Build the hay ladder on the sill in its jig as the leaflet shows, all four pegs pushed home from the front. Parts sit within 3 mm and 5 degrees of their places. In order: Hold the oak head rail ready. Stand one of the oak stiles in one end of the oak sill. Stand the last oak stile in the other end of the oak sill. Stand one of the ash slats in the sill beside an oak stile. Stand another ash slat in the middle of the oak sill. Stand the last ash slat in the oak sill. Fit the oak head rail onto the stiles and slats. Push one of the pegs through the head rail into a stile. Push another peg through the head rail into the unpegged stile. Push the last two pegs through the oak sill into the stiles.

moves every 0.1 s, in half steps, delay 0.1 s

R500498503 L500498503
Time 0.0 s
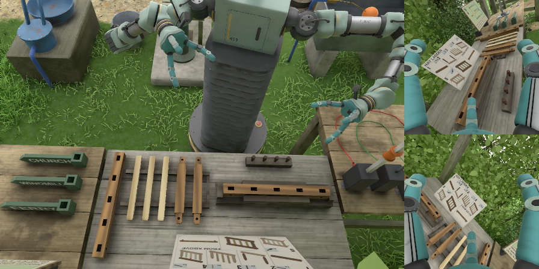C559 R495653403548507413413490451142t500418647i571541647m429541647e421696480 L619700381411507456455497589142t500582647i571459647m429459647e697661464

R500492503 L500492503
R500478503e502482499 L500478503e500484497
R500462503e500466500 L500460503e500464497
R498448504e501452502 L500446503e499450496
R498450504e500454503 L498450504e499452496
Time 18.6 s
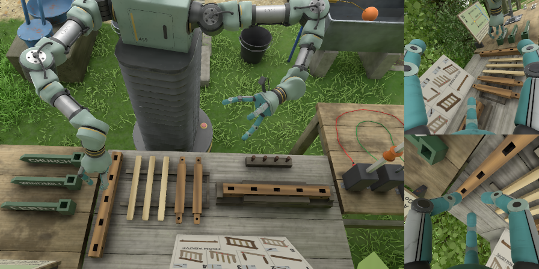C559 R415732338485594469597520513037t500473646i523513647m477513647e377660407 L538691378416507445445497584142t500582647i571459647m429459647e605652470

R498528497499508491500t500496500i503502500m497502500
R497536495499510488500t500495500i504502500m496503500
R497540492499510488500i504502500
R497542492498510487500t500494500i506503500m494503500
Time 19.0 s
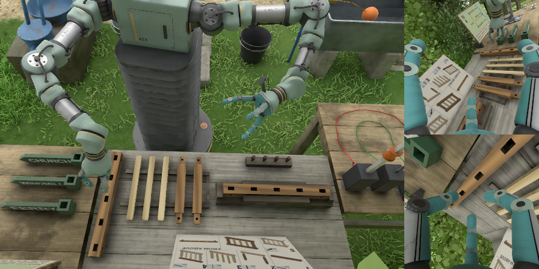C559 R415737337488594469599515508048t500468646i527516647m473516647e377664407 L538690378417507445445497584142t500582647i571459647m429459647e605652470

R499544491498512487500t500497500i504502500m496502500
R498544494500512486500t500494500i506503500m494503500
R497544492500512486500t500496500i503502500m497502500
R498542494499510488500t500493500i506504500m494503500
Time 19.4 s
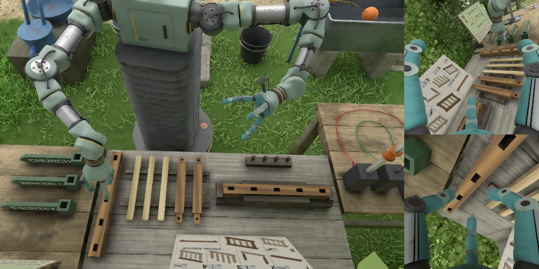C559 R415745336494595470600507501061t500462646i533519647m467519647e377670407 L538690378417507445445497584142t500582647i571459647m429459647e605652470

R497538492497510490500t500497500i503502500m497502500
R499528496499508491500t500496500i504503500m496502500
R499518498
R498508501499502496500i502501500m498501500
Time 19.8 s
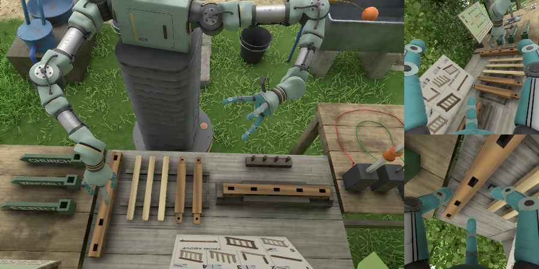C559 R415751334498595469600501496070t500457646i537522647m463521647e377675408 L538690378417507445445497584142t500582647i571459647m429459647e605652470

R498502501
hold
hold
hold
R500510503
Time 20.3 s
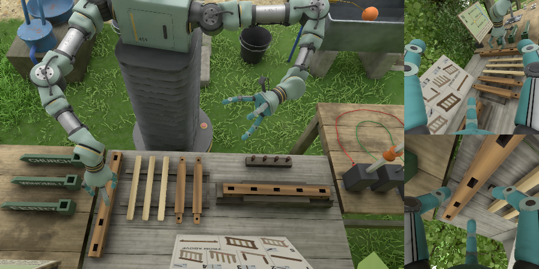C559 R415752334499595469600500495073t500456646i539522647m462522647e377677408 L538690378417507445445497584142t500582647i571459647m429459647e605652470

R500524503
R500548503
R500564503
R498570504
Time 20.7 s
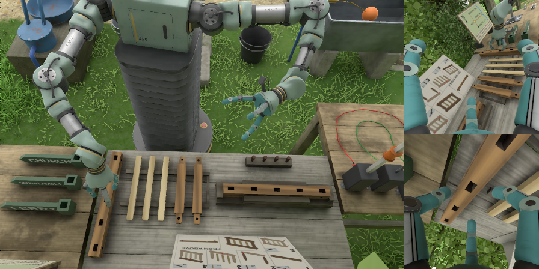C559 R415757334499595469600500495073t500456646i539522647m462522647e378679408 L538690378417507445445497584142t500582647i571459647m429459647e605652470

R500568503
R500552503
R500536503t500504500i496498500m504498500
R498518504t500512500i490494500m511494500
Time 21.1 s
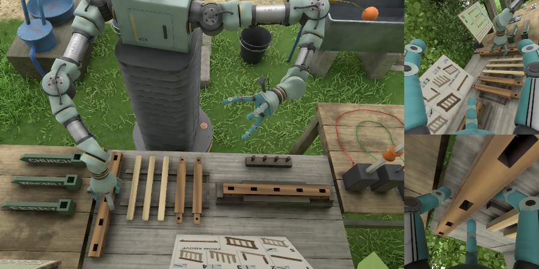C559 R415769334499595469600500495072t500456646i538522647m462522647e382688409 L538690378417507445445497584142t500582647i571459647m429459647e605652470

Rt500512500i490494500
Rt500512500i489494500m511494500
R498498501500502500500t500501499i498498499m502498499
Rt500506498i493495497m507494497
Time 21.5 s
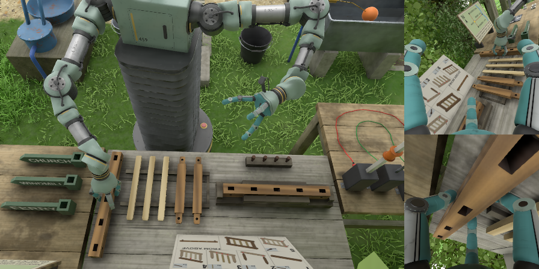C559 R415770334499595469600500495052t500465647i529518647m472518647e382689409 L538690378417507445445497584142t500582647i571459647m429459647e605652470

Rt500511496i489491495m512490494
R498496504t500514496i487490495m513490494
R498496504t500516495i489490496m512489495
Rt500517495i492490496m508489496
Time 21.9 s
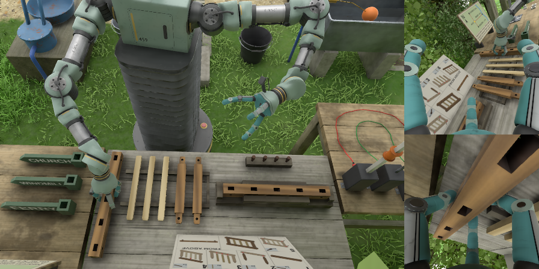C559 R416770334498595469600500495045t500465646i523516645m478516645e383689409 L538690378417507445445497584142t500582647i571459647m429459647e605652470

Rt500516495i494489497m506488497
Rt500515496m505488497
Ri495488497m505487497
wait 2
R498490504t500516495i496488497m504487497
R498480504e501484494
R498460504
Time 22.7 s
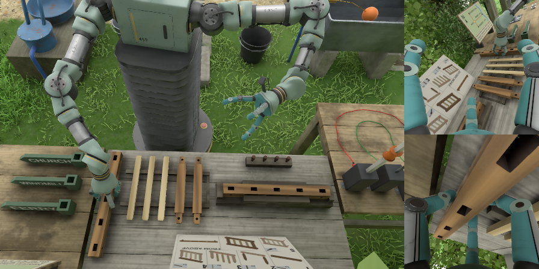C559 R416770334498595469600500495044t500465647i523515645m478515645e382689409 L538690378417507445445497584142t500582647i571459647m429459647e605652470

R500440500i497489497m502487497
R500422503
R498412504500498500500
R496402508500494503500i498488497m502488497
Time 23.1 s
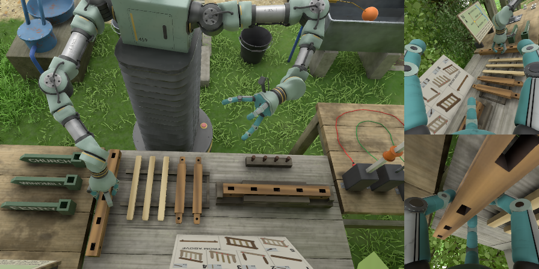C559 R415761334498595469600500495044t500464647i523514645m478514645e379681408 L538690378416507445445497584142t500582647i571459647m429459647e605652470

R494398512498490504500
R491392519496484505500
R486386525496478508500
R482378533494472509500e453422516 Le500504493
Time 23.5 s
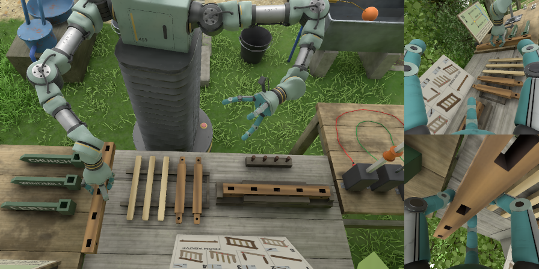C559 R415745335498595468600502501044t500464647i523514645m478514645e372670409 L538690378416507445445497584142t500582647i571459647m429459647e605652470

R478370538494466512500e449416524
R476366542492460513500e446414531
R475364545493458515500
R473362549492456516500
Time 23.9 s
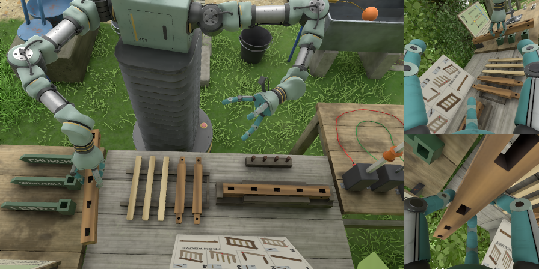C559 R412727340499593465598508517044t500464647i523514645m478514645e365660413 L538691378416507445445497584142t500582647i571459647m429459647e605652470

R473364551492456516500
R472370557492454516500
R469378564492454516500
R466388576492454516500
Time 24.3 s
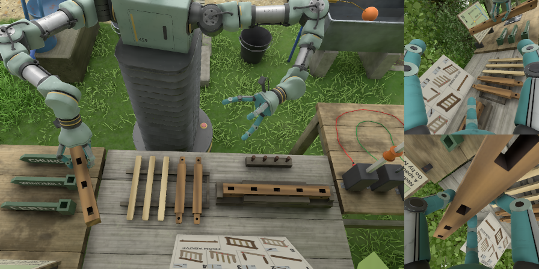C559 R407706348500592460590518540044t500464647i523514645m478514645e356647420 L538690378416507445445497584142t500582647i571459647m429459647e605652470

R461398587492454516500
R459408598492452516500
R458416606492450516500
R457420612490450517500
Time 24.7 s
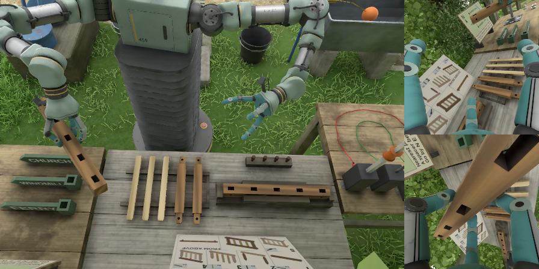C559 R402689360503590456574528561044t500464647i523514645m478514645e346639432 L538690378416507445445497584142t500582647i571459647m429459647e605652470

R456424615490450517500t500518494m501488497
R458428611492454516500
R461434601493458515500
R470448578495466511500
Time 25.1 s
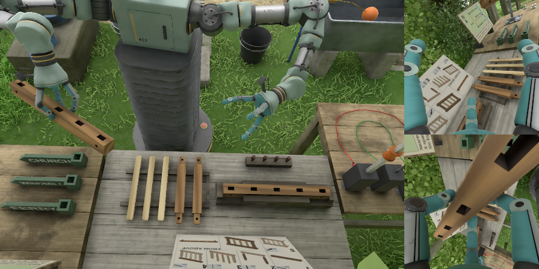C559 R394675381509587452548539579044t500464647i523514645m478514645e332636451 L538690378416507445445497584142t500582647i571459647m429459647e605652470

R478462555496476508500
R488478531
hold
hold
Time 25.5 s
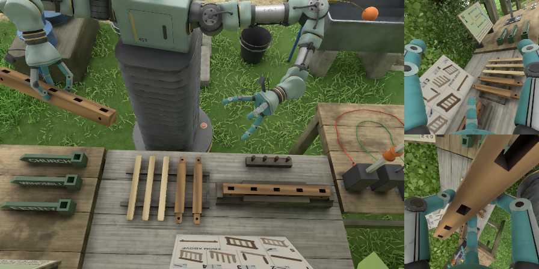C559 R391670389511587451535542583044t500464647i523514645m478514645e329636457 L538690379417507445445497584142t500582647i571459647m429459647e605652470

hold
R500496503
hold
L503494508498498497500t500492500i493504500m507504500
L510490515495492489500t500488500i489506500m511506500
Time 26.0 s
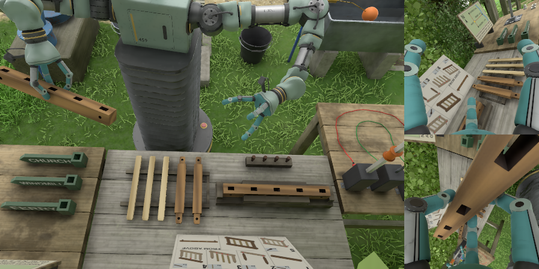C559 R391669389511587452535542584044t500464647i523514645m478514645e329636458 L538690378417507445445497584142t500582647i571459647m429459647e605652470

L525492521494482475500t500489500i490506500m510506500
L544502530494472457500t500491500i491505500m509505500
L559522532496464439500t500494500i490506500m510506500
L568548530501462426500t500495500i490506500m510506500
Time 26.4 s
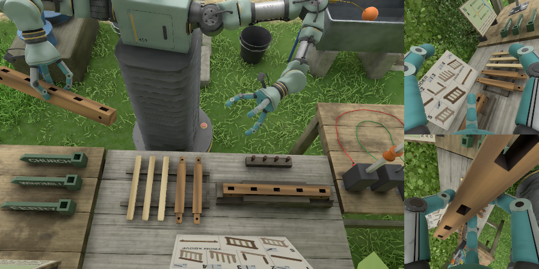C559 R391670389511587452535542584044t500464647i523514645m478514645e329636458 L541690380422514439439506579121t500569647i559466647m441466647e604647476

L568568520505466418500t500495500i491506500m509505500
L566582507510472414500t500493500i490506500m510506500
L561586489512478413500t500492500i490506500m510506500
L553586475512484413500t500492500i490505500m510506500
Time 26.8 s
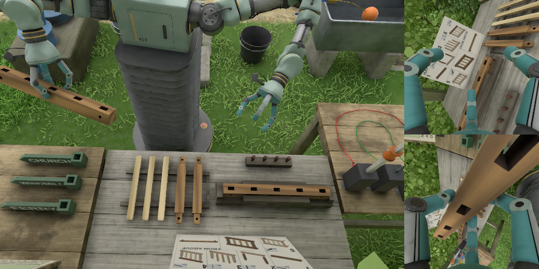C559 R391669390511587451535542583044t500464647i523514645m478514645e329636458 L553701384449544426433534566098t500561647i547473647m453473647e602639485

L542582465510490417500t500492500i496502500m504502500
L531580458509496420500t500491500i496502500m504502500
L523578457511500426500t500491500i497502500m503502500
L517578461513502429500t500499500i498501500m502501500
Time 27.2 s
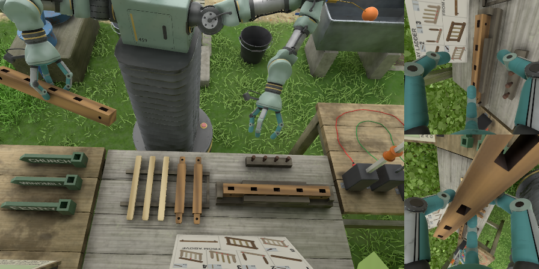C559 R391670389511587452535542584044t500464647i523514645m478514645e329636457 L562718377484567427454561565077t500549647i539478647m461477647e602640467

L510574473521504436500t500493499i488507498m512507498
L504572488529508440500t500496500i499501500m501501500
L492562503539516448500t500492499i492505498m508505498
L479554515548528456500t500499500i505497500m495497500
